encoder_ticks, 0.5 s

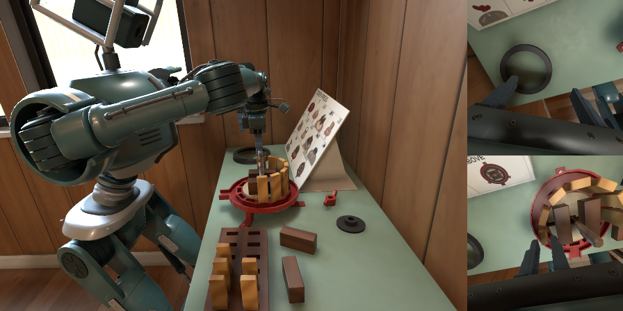R joints 102 -19 -97 75 -76 82 -98, 340 189 162, 0 0 -100, 17 -98 0, 20. L joints 115 110 -103 128 -90 103 -2, 258 450 169, 1 -1 -100, -35 -94 1, 91. Torso joints 331. Base. Camera 487 -607 480, -26 89 -38, 97 24 -10
3209,1835,945,2903,1180,2986,937,20,3362,3298,876,3501,1029,3222,2031,91,331,0,0,2048

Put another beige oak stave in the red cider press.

3237,2012,946,3245,1159,2946,1098,26,3362,3297,876,3501,1029,3222,2031,91,331,0,0,2048
